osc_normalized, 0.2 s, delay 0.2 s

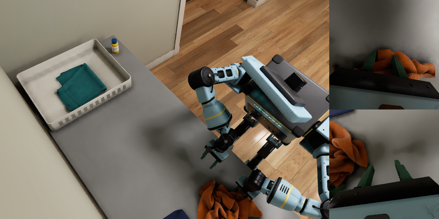R 485 -50 92, 42 0 -91, 0 -100 0, 57. L 431 174 20, 0 0 -100, 3 100 0, 43. Base. Camera 1031 120 1367, -38 -37 -84, -76 65 6

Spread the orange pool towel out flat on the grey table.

[-0.002, 0.000, 0.003, 0.000, 0.000, 0.000, -0.04, 0.001, 0.000, -0.008, 0.000, 0.000, 0.000, 0.25, 0.000, 0.000, 0.000]
